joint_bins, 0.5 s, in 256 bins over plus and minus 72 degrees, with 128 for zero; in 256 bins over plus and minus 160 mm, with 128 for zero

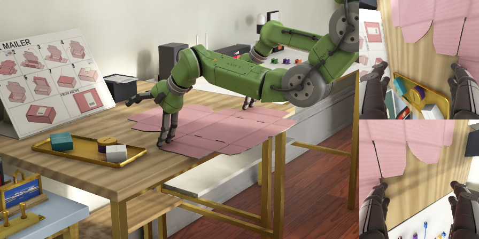R joints 2 -9 47 59 22 -72 17, 643 -212 838, 59 0 -81, 81 1 59, 126, tips 19 -74 147, 18 74 147, -18 74 147, -18 -75 146. L joints 4 -10 36 74 22 -68 15, 631 226 843, 67 1 -74, -74 -1 -67, 126, tips 18 74 146, 18 -74 147, -18 -74 147, -18 74 147. Torso joints 726. Base. Camera -415 1338 1316, 61 -73 -29, -77 -64 -3

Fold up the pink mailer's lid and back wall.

135 128 140 126 151 110 149 201 128 143 129 128 113 128 128 113 128 128 145 129 117 133 140 122 136 85 127 211 128 112 130 128 138 128 128 138 128 128 116 129 128 128 128 128
